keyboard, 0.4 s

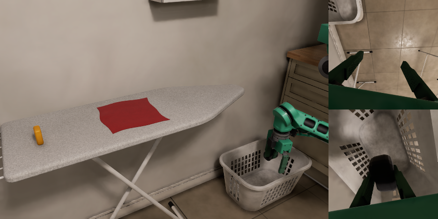R 707 1123 1472, -4 99 15, 30 15 -94, 44. L 488 782 974, 0 100 0, 21 0 -98, 104. Base. Camera 1453, 0 47 88, 100 0 0

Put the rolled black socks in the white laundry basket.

R> d11 f91 s11 i1 q4 l2 x1
